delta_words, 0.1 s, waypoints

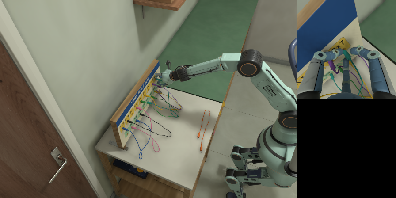R 8 1012 1109, -57 62 54, 74 67 2, 23, tips 0 -19 147, 18 9 145, -17 9 146. Base. Camera 1198, -4 73 68, 100 6 0

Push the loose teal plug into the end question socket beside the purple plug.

R right 10 near 7 tipaway 0 open 1t500500500i501499499m500500500 B500500500
